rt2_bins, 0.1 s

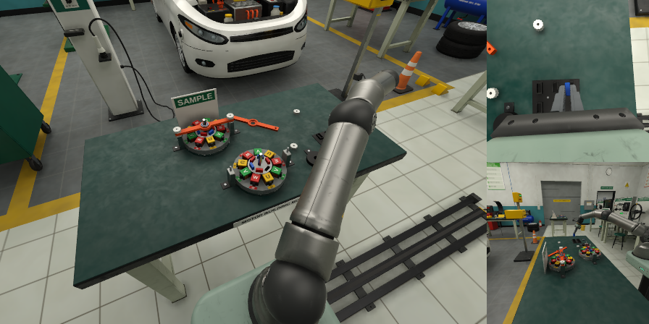R 523 -589 105, 42 1 -91, 4 -100 1, 9. Camera 4 118 671, 60 -26 -76, -40 -91 0

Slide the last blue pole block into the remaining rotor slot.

0 125 145 141 124 134 148 255
